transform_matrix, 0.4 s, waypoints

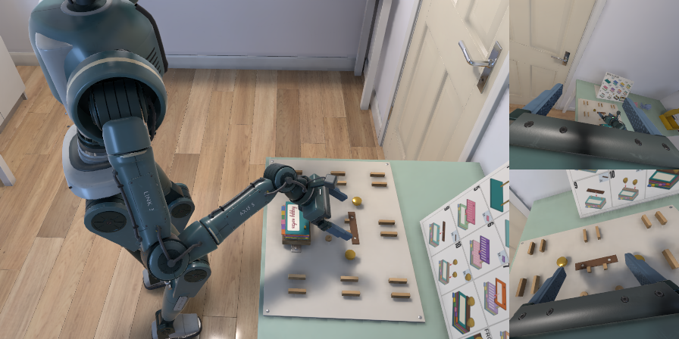R 497 -363 51, 72 -26 -64, -34 -94 0, 108. L 436 99 562, 72 -60 -36, -54 -80 27, 110. Base. Camera 105 -922 915, 19 66 -73, 95 -30 -1
right matrix: 0.601 -0.342 0.723 0.497 -0.222 -0.940 -0.260 -0.363 0.768 -0.004 -0.640 0.051; gripper: 0.108
left matrix: 0.444 -0.538 0.717 0.436 -0.001 -0.801 -0.599 0.099 0.896 0.265 -0.356 0.562; gripper: 0.110
base: 0.000 0.000 0.000

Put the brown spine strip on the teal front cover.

right matrix: 0.602 -0.338 0.723 0.512 -0.220 -0.941 -0.257 -0.367 0.767 -0.005 -0.641 0.048
left matrix: 0.444 -0.538 0.717 0.436 -0.001 -0.800 -0.600 0.099 0.896 0.265 -0.356 0.562
